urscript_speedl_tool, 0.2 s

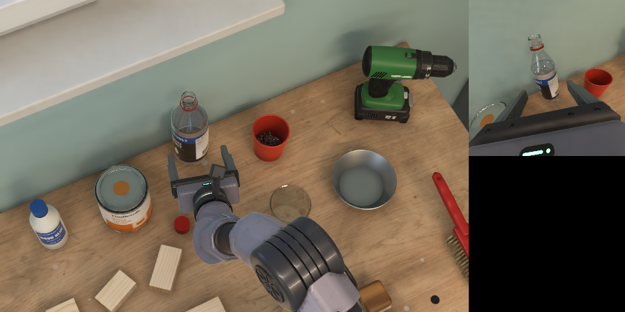R -30 1409 653, -17 53 83, 98 0 20, 95. Camera 1565, 3 91 42, 100 -3 0

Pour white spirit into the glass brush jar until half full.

speedl(in_tool([0.006, 0.001, 0.145, 0.06, 0.00, -0.04]), a=5)
rq_move(42)
